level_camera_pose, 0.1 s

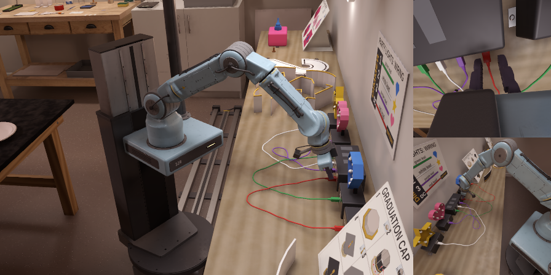R 372 824 1214, 33 94 -6, -19 1 -98, 26. Base. Camera 888, -3 48 88, 100 7 0
R593706553533594494481501402026 B500500500

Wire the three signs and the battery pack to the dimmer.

R589697554533594494481501402066
